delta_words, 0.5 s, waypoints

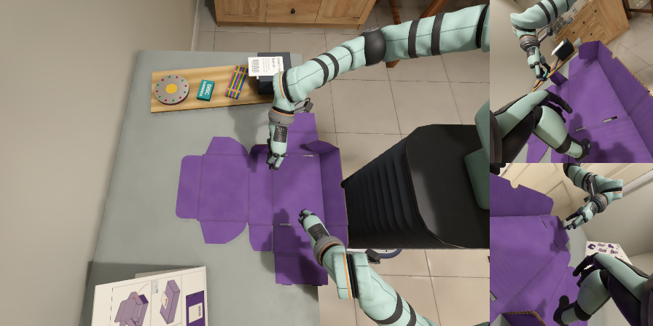R 70 637 243, -28 95 -11, 0 -11 -99, 26, tips 13 13 91, 13 66 92, 5 37 62. L 166 654 49, -1 100 0, 40 0 -92, 33, tips 13 -7 102, 13 -70 101, 5 -36 61. Base. Camera 1533, 0 94 33, 100 0 0

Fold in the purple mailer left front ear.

R left 1 near 1 tipaway 0 open 1t500500500i500500499 L right 18 up 11 near 37 ccw 15 open 10t499506498i500492499m500499501 B500500500
